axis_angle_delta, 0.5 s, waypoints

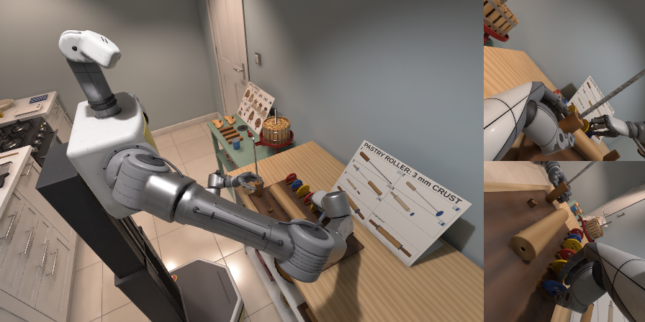R 677 -216 919, 39 0 -92, 1 100 0, 21, tips 16 32 134, 26 69 135, 7 69 135, -11 44 71. L 501 49 928, 31 -95 0, -95 -31 -2, 26, tips 15 -28 134, 25 -69 135, 7 -70 135, -11 -70 132. Base. Camera 165 -694 1752, 27 73 -63, 90 -42 -10

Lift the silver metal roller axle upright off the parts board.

right position: 0.0 0.0 0.0; rotation: -0.20 0.97 -0.11 0.4; gripper: 0.6; thumb: 0.1 0.7 0.0; index: 0.0 -0.8 0.1; middle: 0.0 -1.0 0.0; ring: 0.0 0.0 0.0
left position: 0.0 0.1 -0.1; rotation: 0.41 0.89 0.20 0.1; gripper: 3.0; thumb: 0.0 0.3 0.0; index: 0.0 -0.4 0.0; middle: 0.0 -0.3 0.0; ring: 0.0 -0.3 0.0
base: 0.0 0.1 0.0
